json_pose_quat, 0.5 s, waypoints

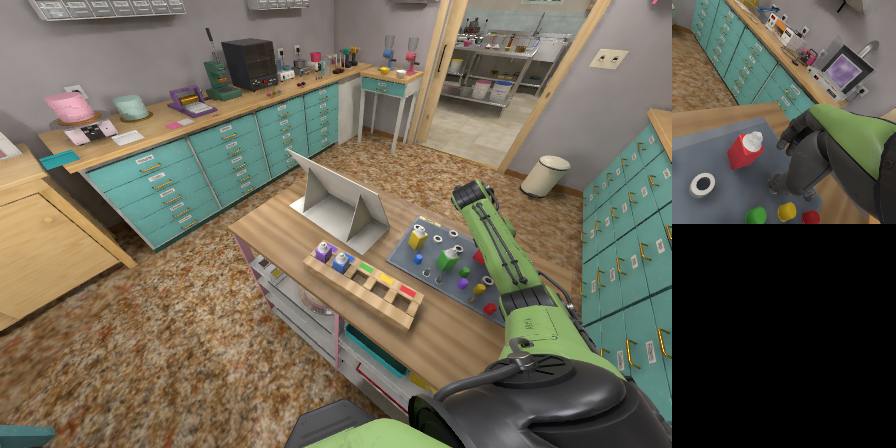R 407 -604 140, -8 -10 -99, -41 -90 13, 36, tips 15 21 125, 24 72 125, 6 72 125, -10 40 66. Base. Head -17 46. Camera 127 -25 682, 66 -21 -72, -30 -95 0
{"arm": {"position": [0.407, -0.604, 0.140], "rotation": [0.060, 0.974, -0.215, -0.030], "gripper": 0.036, "thumb": [0.015, 0.021, 0.125], "index": [0.024, 0.072, 0.125], "middle": [0.006, 0.072, 0.125], "ring": [-0.010, 0.040, 0.066]}, "base": [0.000, 0.000, 0.000], "head": [-0.301, 0.801]}

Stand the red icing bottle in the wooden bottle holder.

{"arm": {"position": [0.418, -0.640, 0.137], "rotation": [0.003, 0.933, -0.361, -0.002], "thumb": [0.015, 0.022, 0.125], "index": [0.024, 0.071, 0.125]}}
